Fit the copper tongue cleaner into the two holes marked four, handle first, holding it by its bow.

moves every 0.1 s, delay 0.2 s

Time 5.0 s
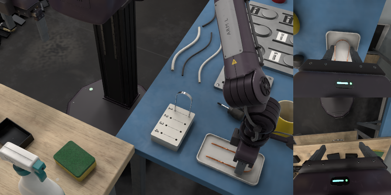C551 R421632415500600500588500452110e386547490 L566687344504600498453500412052e544584414

hold
hold
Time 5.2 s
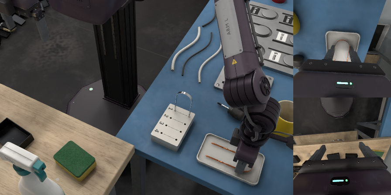C551 R421632415500600500588500452110e386547490 L566687344504600498453500412046e544584414

L499499501
hold
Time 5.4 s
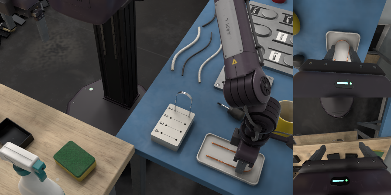C551 R421632415500600500588500452110e386547490 L566687344504600498453500412046e544584414

hold
L499493502
L499486502
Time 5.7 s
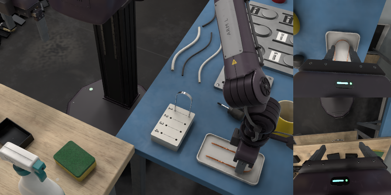C551 R421632415500600500588500452110e386547490 L566687344504600498453500412046e544584414

L496476504500497501500
L491469507501493502500
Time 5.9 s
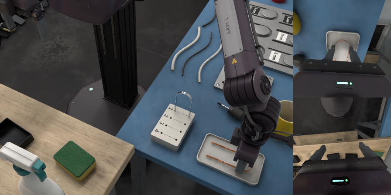C551 R421632415500600500588500452110e386547490 L566685344504600498453500412046e544583415

L482465512502487504500
L473465517503482507500
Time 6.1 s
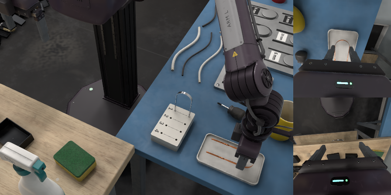C551 R421632415500600501588500452110e386547490 L565680345503600498456500410046e543581416

L467465520504477508500
R501499501499500500460 L465465522505475509500
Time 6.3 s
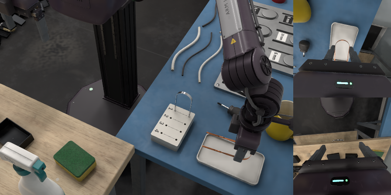C551 R421632415500600501588500452110e386547490 L560672347500600500466500406046e543577419

R506497499496500498460 L464465522504474509500
R514495497493499495460 L463465521504474509500
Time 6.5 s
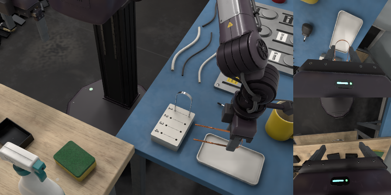C551 R421632415500600500588500452110e386547490 L553665351493600502484501401046e544574423

R526492493487497490500 L463465521505474509500e505493521
R536488488481497486500 L463465521505473510500e504491523
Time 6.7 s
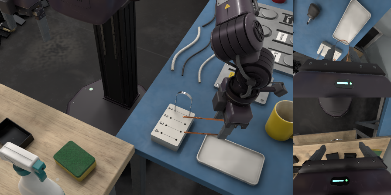C551 R423631415502600497588497453110e385547490 L545657356486599502503503400046e546572429

R542485486478497483460 L462465521504473510500e505493526
R545483486477496482460 L463465521504474509500e508498526
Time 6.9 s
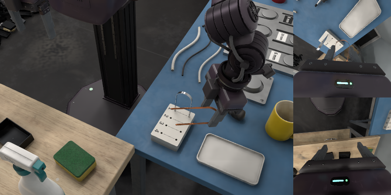C551 R430629412510598486588484456092e381547491 L538650360479598502523507403046e548571434

R547482486476496482460 L464465520504474509500e509501525
R548480486476496482470 L464465519505474510500e510504525
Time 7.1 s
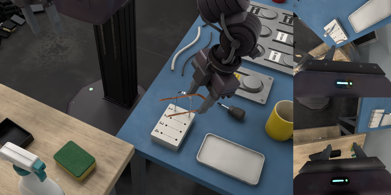C551 R439626409523593470586466462063e375549492 L529642364472596500541512410046e550569441

R547480487476496482500 L464465519504474510500e512509523
R546480487476496482500 L464465519504474510500e511510523
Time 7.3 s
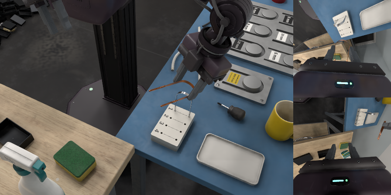C551 R450622406536582455582449472034e371550492 L522635368467594496558517420046e552569447

R546480488476496482500 L464465519504474509500e511513519
R545479489476496482500 L464465519504474509500e510513516
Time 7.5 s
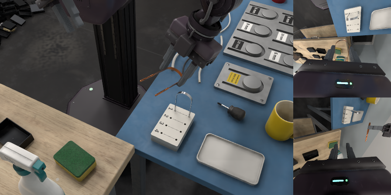C551 R460618402547568443575435485026e370551490 L514627372461592492571524434046e554571453

R543480489477496483500 L466466518504475509500e508511514
R538481491479497484500 L470470516503478508500e507511508
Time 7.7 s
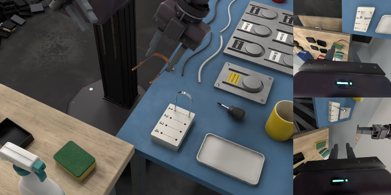C551 R470614400557550435565424500026e371552486 L506620376457589486581531450046e557574458

R528486494484498488500 L478478512503484507500e505509501
R517491497490498492500 L486485508502490505500
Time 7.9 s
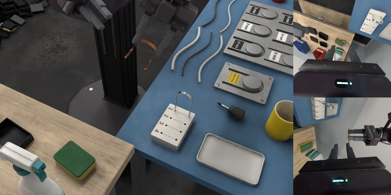C551 R479609397564531430555418514026e374554481 L499613380455587480587537466046e559576461

R508496499495499496500 L492492504501495502500
hold
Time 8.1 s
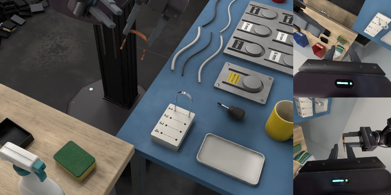C551 R485607396567519428549416523026e377555476 L495609382453586477588542477046e560578462

L499499502
R499499502
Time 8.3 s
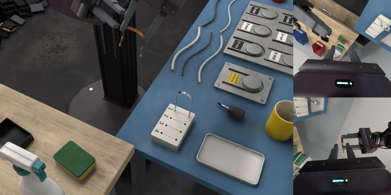C551 R486606395567516428547415526026e378556474 L494607382454585476588542479046e560579462

hold
hold
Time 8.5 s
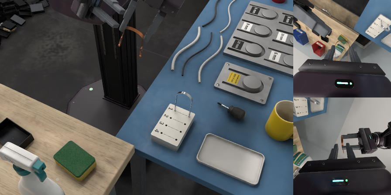C551 R486606395568515428547415526026e378556474 L494607382453585476588542479046e560579462

R500499502
R499498503
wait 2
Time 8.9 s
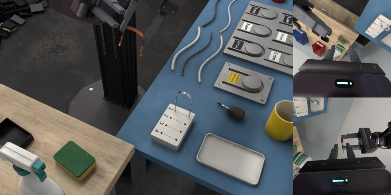C551 R486606395568515428547415526026e378556474 L494607382453585476588542479046e560579462

hold
R503500498
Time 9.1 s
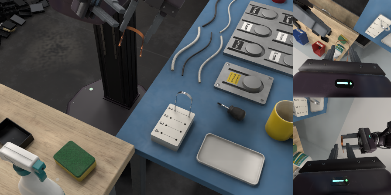C551 R486606396568515428547415526026e378556474 L494607382453585476588542479046e560579462

R506501494
R510502490
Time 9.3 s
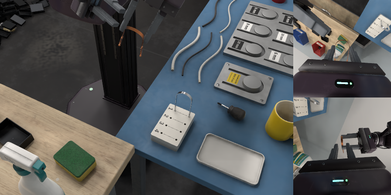C551 R486606396568515428547415526026e378556474 L494607382453585476588542479046e560579462

R513503487499499499500
R512503488
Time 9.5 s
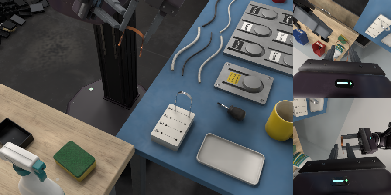C551 R488606393568515428547415526026e381557472 L494607382453585476588542479046e560579462

R509502490
R506500494
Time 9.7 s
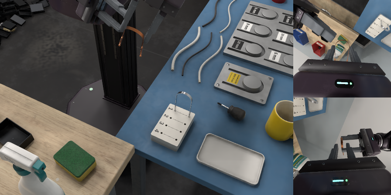C551 R490607391568515428546415526026e382558470 L494607382453585476588542479046e560579462

R504499498
hold
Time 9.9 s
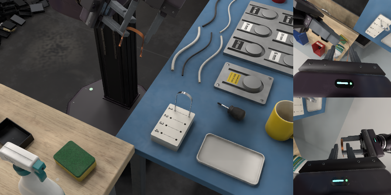C551 R493608388568514428546415527026e384559468 L494607382453585476588542479046e560579462

R500499501
R499499501500500500494
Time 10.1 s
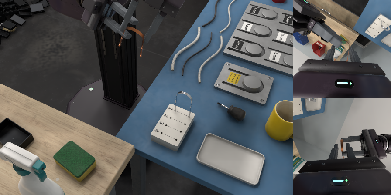C551 R494608387568514428546415527026e385560467 L494607382453585476588542479046e560579462

hold
hold
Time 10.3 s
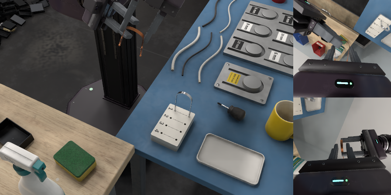C551 R494608387568514428546415527026e385560467 L494607382453585476588542479046e560579462

hold
hold
R500500502500500500494
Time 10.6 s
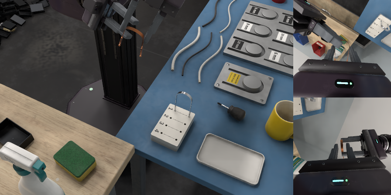C551 R494608387568514428546415527020e385560467 L494607382453585476588542479046e560579462

hold
R499499502500500500496
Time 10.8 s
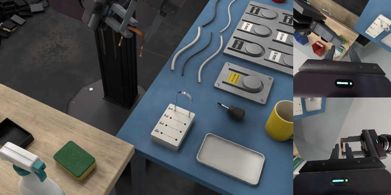C551 R494608387568514428546415527020e385560467 L494607382453585476588542479046e560579462

hold
R500499502500500500497
